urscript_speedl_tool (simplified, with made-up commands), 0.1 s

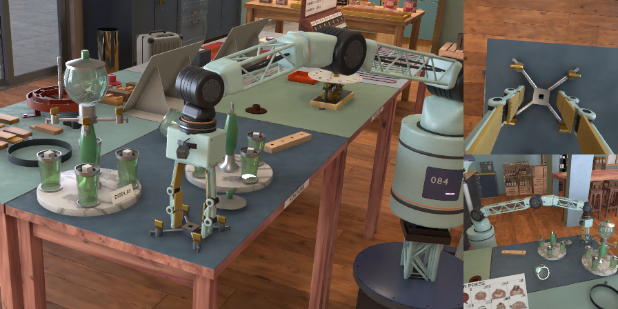R -64 710 1376, -3 100 -6, -86 0 50, 75. Camera 738, 2 36 93, 100 -5 0

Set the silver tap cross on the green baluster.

speedl(in_tool([0.000, 0.000, 0.000, 0.00, 0.00, 0.00]), a=5)
rq_move(200)
